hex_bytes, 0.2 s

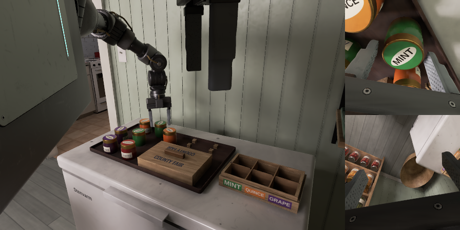R 36 41 269, 0 100 0, -11 0 99, 110. L -71 391 963, 3 98 -21, 99 0 16, 69. Camera 459, -1 34 94, 100 4 0

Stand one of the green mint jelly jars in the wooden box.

8008008008008008000007FD7FB7FC800800800BBE
